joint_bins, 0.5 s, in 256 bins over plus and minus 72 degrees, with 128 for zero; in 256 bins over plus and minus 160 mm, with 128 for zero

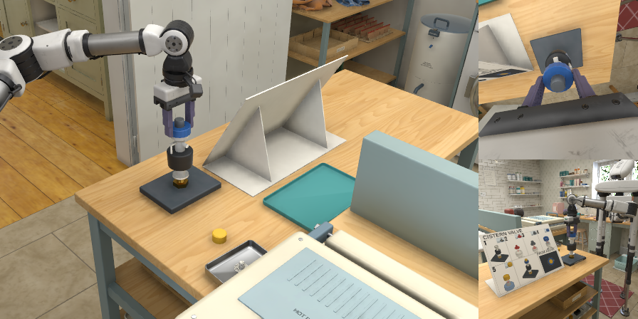R joints -19 104 80 92 77 99 37, 707 -251 190, 1 1 -100, -92 38 -1, 54. Torso joints 576. Base. Camera -331 -782 845, 79 28 -54, 36 -93 4

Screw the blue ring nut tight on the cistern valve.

128 126 127 128 130 130 227 97 129 128 128 128
